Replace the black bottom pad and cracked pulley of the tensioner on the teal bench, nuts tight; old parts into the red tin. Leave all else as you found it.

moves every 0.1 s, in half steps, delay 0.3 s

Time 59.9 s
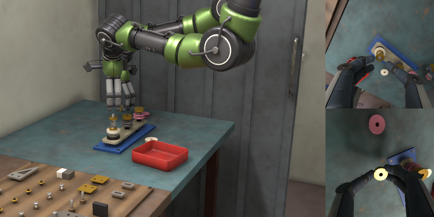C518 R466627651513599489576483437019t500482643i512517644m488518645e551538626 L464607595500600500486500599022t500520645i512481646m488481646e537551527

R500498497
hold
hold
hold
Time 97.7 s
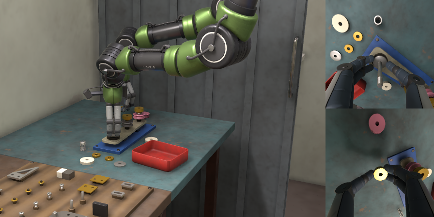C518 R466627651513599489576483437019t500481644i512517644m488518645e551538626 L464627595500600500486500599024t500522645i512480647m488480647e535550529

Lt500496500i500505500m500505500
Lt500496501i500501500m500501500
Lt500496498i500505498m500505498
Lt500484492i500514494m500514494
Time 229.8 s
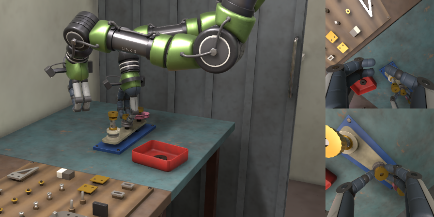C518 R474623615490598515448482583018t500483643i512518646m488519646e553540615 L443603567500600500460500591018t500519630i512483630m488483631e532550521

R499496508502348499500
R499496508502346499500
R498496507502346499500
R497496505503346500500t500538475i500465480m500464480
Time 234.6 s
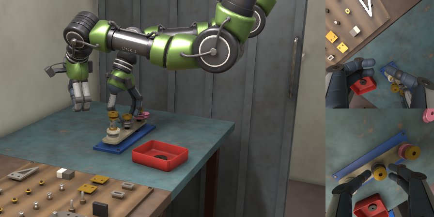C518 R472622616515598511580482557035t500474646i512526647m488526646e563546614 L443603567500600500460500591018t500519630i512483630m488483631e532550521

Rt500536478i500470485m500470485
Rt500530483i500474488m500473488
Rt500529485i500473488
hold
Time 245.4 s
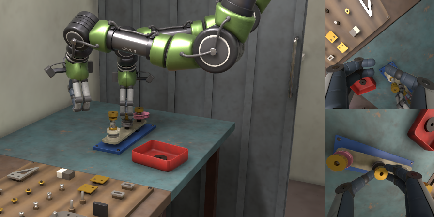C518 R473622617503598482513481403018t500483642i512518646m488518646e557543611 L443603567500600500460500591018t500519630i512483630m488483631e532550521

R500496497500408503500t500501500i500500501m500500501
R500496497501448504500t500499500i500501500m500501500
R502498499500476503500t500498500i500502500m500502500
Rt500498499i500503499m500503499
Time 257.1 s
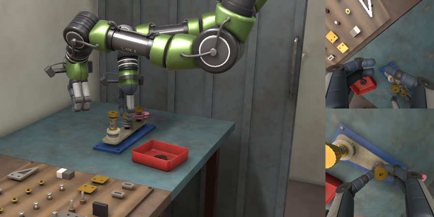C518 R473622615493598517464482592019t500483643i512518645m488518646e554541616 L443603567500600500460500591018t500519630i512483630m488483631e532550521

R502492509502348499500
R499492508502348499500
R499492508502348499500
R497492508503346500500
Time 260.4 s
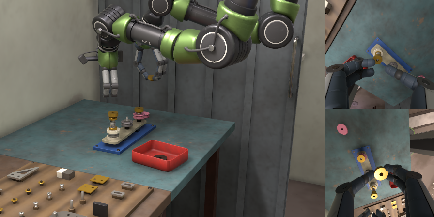C518 R494592627514599490582483445018t500483643i512518645m488518646e585553614 L462602599500600500479500598018t500519630i512483630m488483631e535550529

R616484556499522498500 L527558540502508499500
R597500546502518499500 L516542518
R574514534502514499500 L508520506501502502500
R544516518
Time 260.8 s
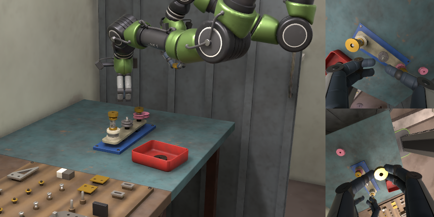C518 R514585637512599488574483435018t500483643i512517645m488518646e600555613 L471611614500600499489501599018t500519630i512483630m488483631e534548536

hold
hold
hold
hold
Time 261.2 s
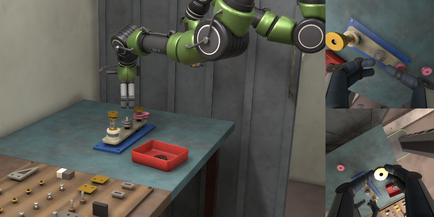C518 R528586644511598487568483429018t500483643i512517645m488518646e610555609 L473616616500600500491500600018t500519630i512483630m488483631e534548537

R502498499
L500498497
R502500499
hold
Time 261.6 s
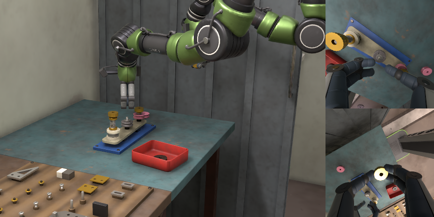C518 R528586644512598487568483429018t500483643i512517645m488518646e611555609 L473616616500600500491500600018t500519630i512483630m488483631e534548537

R500500497
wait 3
L500528497
L502556496
L502568496
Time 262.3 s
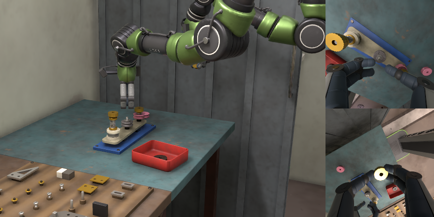C518 R528586644512598487568483429018t500483643i512517645m488518646e611555609 L473616616500600500491500600018t500519630i512483630m488483631e534548537

L503556497
L502534499
hold
hold
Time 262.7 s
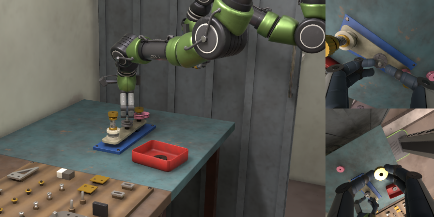C518 R528586644512598487568483429018t500483643i512517645m488518646e611555609 L473625616500600500491500600018t500519630i512483630m488483631e533547538

Lt500496500i500504500m500504500
Li500505500m500505500
Rt500537477m500464479 Lt500496500m500505500
Lt500496501i500505500m500505500
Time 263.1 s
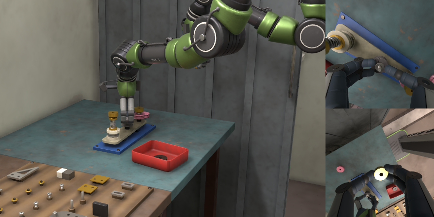C518 R528586644512598487568483429018t500483643i512517645m488518646e611555609 L473627616500600500491500600018t500518629i512483630m488483631e532546539

Lt500496501i500505500m500505500
Lt500501501i500501500m500501500
Lt500499498i500502498m500502498
Lt500498498m500503498
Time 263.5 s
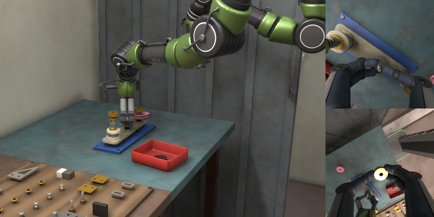C518 R528586644512598487568483429018t500483643i512517645m488518646e611555609 L473627616500600500491500600008t500513629i512488631m488487631e532546539

hold
Li500502499
Lt500498499m500503498
hold
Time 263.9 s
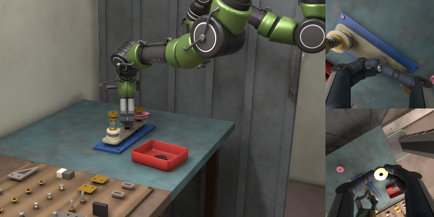C518 R528586644512598487568483429018t500483643i512517645m488518645e611555609 L473628616500600500491500600006t500512628i512489630m488488631e532546539

Lt500497499i500503499m500504498
hold
Lt500496499i500505498m500505498
L500486497
L502462499
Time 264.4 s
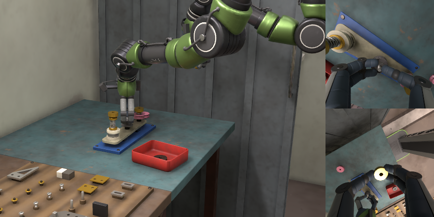C518 R528586644512598487568483429018t500483643i512517645m488518645e611555609 L473628616500600500491500600006t500512627i512489630m488488631e532546539

L508446501t500495497i500504497
L521442506
L544458512
L575480523
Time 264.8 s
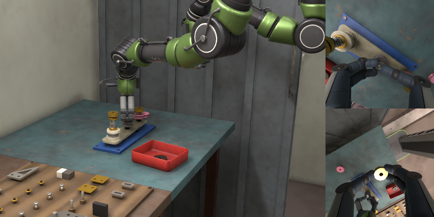C518 R528586644512598487568483429018t500483643i512517645m488518645e611555609 L473624616500600500491500600006t500512629i512490630m488489631e533547539

L595508531
L607534535
L597556533
L582574525
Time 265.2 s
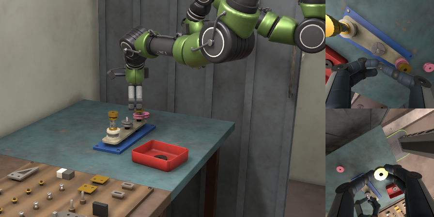C518 R528586644512598487568483429018t500483643i512517645m488518645e611555609 L481618619500600500491500600006t500512628i512489630m488489631e537549536

L557582517
L536584508
L517570504
L508552501
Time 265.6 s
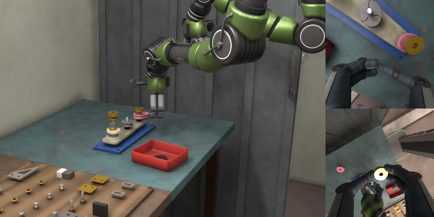C518 R529586644512598487568483429018t500483643i512517645m488518645e611555609 L497628624500600499491501600006t500512628i512489630m488489631e543550536

L504532499t500497498i500502499m500502499
Lt500501500i500501500m500501500
Lt500502500i500498500m500498500
Rt500537478i500467481 L500500497t500503500i500497500m500497500
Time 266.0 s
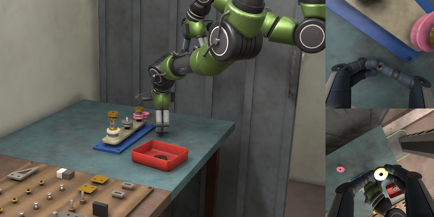C518 R528586644512598487568483429018t500483643i512517645m488518645e611555609 L500640625500600500491500600006t500512628i512489630m488489631e543549540

Lt500504500i500495500m500494500
Lt500507501i500492501m500492500
hold
hold
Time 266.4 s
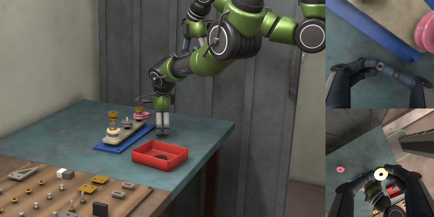C518 R528586644512598487568483429018t500482643i512517645m488518645e611555609 L500641625500600500491500600010t500515628i512488630m488487631e542549540

Li500497500
Lt500501500
Li500499500
hold
hold
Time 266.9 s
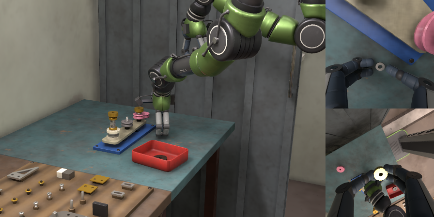C518 R528586644512598487568483429018t500482643i512517645m488518645e611555609 L500641625500600500491500600024t500521629i512480631m488480631e542549541

L500468497
L493436495
L475406490
L456396482t500504500i500496500m500496500
L431398475t500510500i500490500m500490500
L412412468t500509500i500491500
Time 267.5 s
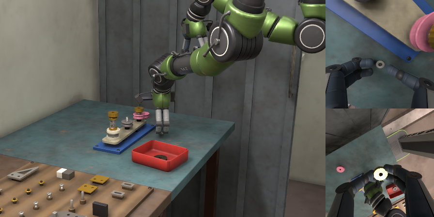C518 R528586644512598487568483429018t500482643i512517645m488518645e611555609 L500637625500600500491500600024t500521629i512480631m488480631e543549539

L398436464
L398460464
L419492470
L445522479
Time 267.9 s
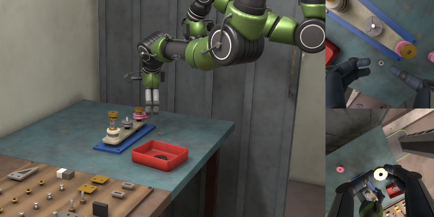C518 R529586644512598487568483429018t500482643i512517645m488518645e611555609 L489620622500600500491500600039t500529630i512472631m488472631e542550535

L474554488
L489572493
L500570497
L502554499
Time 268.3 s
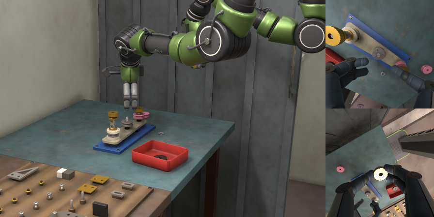C518 R528586644512598487568483429018t500482643i512517645m488518645e611555609 L474617617501600500491500600044t500531629i512470631m488470631e535548537

L500530500
hold
hold
Lt500496500i500504500m500504500
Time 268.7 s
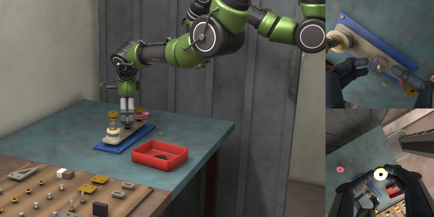C518 R528586644512598487568483429018t500482643i512517645m488518645e611555609 L473629616500600500491500600044t500531629i512470631m488470631e532546540

Lt500495500i500505500m500505500
Lt500495500i500505500m500505500
Lt500495500i500505500m500505500
Lt500495500i500505500m500505500
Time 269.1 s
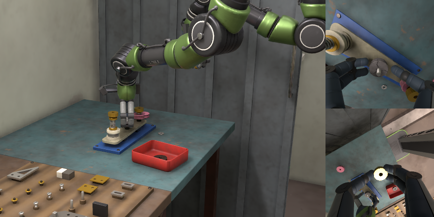C518 R528586644512598487568483429018t500482643i512517645m488518645e611555609 L473630616500600500491500600043t500530629i512471631m488471631e531546540

Lt500501500i500505500m500501500
Lt500498499i500501499m500502499
Lt500495497i500502498m500503498
Lt500493497i500502498m500504498
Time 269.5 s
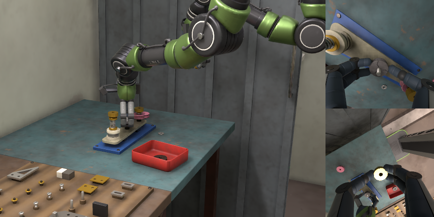C518 R528586644512598487568483429018t500482643i512517645m488518645e611555609 L473630616500600500491500600032t500525630i512476631m488476631e531546540

Lt500494498i500503499
hold
Li500504499
Lm500505498
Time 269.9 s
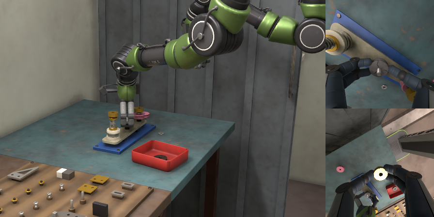C518 R528586644512598487568483429018t500482643i512517645m488518645e611555609 L473630616500600500491500600031t500524629i512476630m488476631e531546540

hold
Lt500495498
L503484497
L503456497
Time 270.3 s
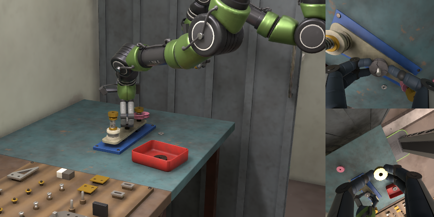C518 R528586644512598487568483429018t500482643i512517645m488518645e611555609 L473630616500600500491500600030t500524629i512477631m488476631e531546540

L503434497
L505426493i500505498
L513434478500496500500t500494497
L526450454500492500500m500506498
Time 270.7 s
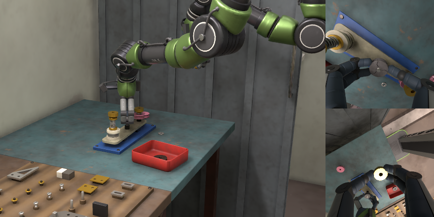C518 R528586644512598487568483429018t500482643i512517645m488518645e611555609 L473627616500600500491500600030t500524629i512477631m488476630e532546539

L543466427500486500500
L556482405500482500500
L562494391500480500500
L565504386500478500500
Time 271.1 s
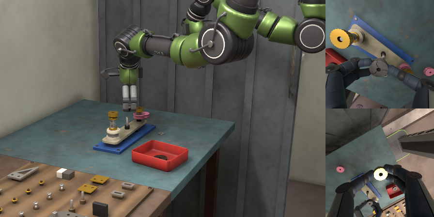C518 R528586644512598487568483429018t500482643i512517645m488518645e611555609 L476616610500600500487500599030t500524629i512477630m488476630e539551531

L567514387500478500500
L565524389499478498500
L563536396499480498500
L559546402499480498500
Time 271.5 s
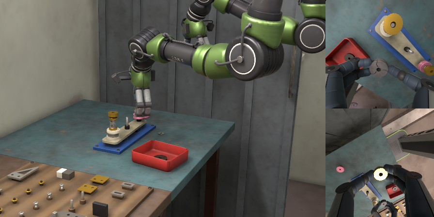C518 R528586644512598487568483429018t500482643i512517645m488518645e611555609 L485615594500600501476499597030t500524629i512477630m488476630e551554519

L547556420498484501500
L534560442498488501500
L520550465
L510530484
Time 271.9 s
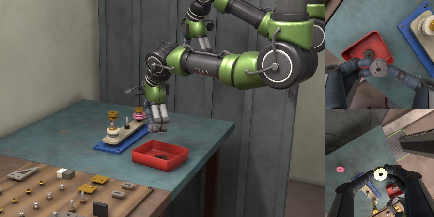C518 R528586644512598487568483429018t500482643i512517645m488518645e611555609 L496622576500600500465500594030t500524629i512477630m488476630e566555506

L505512493
hold
hold
hold
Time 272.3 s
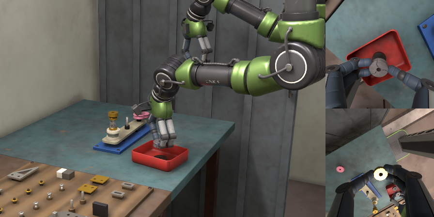C518 R528586644512598487568483429018t500482643i512517645m488518645e611555609 L499629570500600500461500592030t500524629i512477630m488476630e571554501

L503520500
L501540502
L501548502
L501538502t500496498i500504498m500504498
L503522500t500499500i500501500m500502500
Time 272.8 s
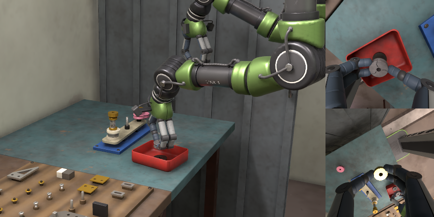C518 R528586644512598487568483429018t500482643i512517645m488518645e611555609 L499630570500600500461500592030t500524629i512477630m488476630e571554501

Lt500501500i500499500m500499500
Lt500502500i500498500m500498500
L502500499t500503500i500496500m500496500
hold
